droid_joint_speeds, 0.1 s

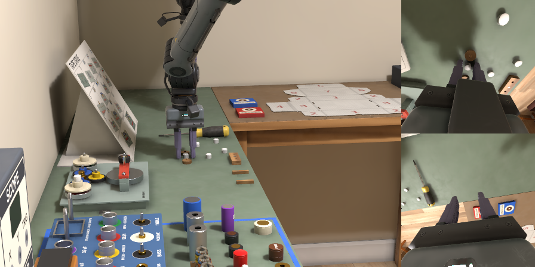R joints 38 57 -106 123 -43 -53 -44, 144 -229 182, 0 0 -100, 1 -100 0, 46. L joints 12 34 -80 82 -27 -47 13, 187 164 15, 0 0 -100, -100 -1 0, 27. Torso joints 718. Base. Camera 267 1793 526, -7 -96 -27, -100 8 -2

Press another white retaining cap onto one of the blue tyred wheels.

[0.00, 0.00, 0.00, 0.00, 0.00, 0.00, 0.00, 0.51, 0.00, 0.00, 0.00, 0.00, 0.00, 0.00, 0.00, 1.00, 0.000, 0.000, 0.000, 0.00]
